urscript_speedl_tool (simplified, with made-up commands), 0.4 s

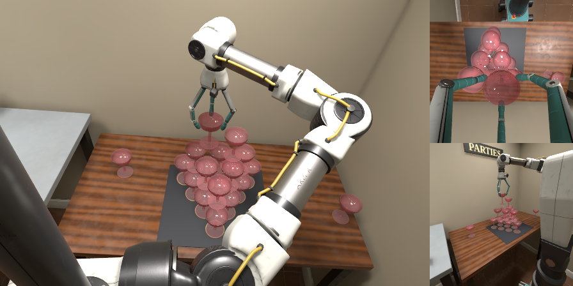R 32 596 701, 0 100 0, -86 1 52, 75, tips 0 -44 199, 39 22 199, -38 22 200. Base. Camera 1733, 5 70 71, 100 -7 0

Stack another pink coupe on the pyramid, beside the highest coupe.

speedl(in_tool([0.001, 0.001, 0.093, 0.00, 0.00, 0.00]), a=5)
rq_move(167)
set_thumb([0.000, 0.000, 0.000])
set_index([0.000, 0.000, 0.000])
set_middle([0.000, 0.000, 0.000])
set_base([0.000, 0.000, 0.000])
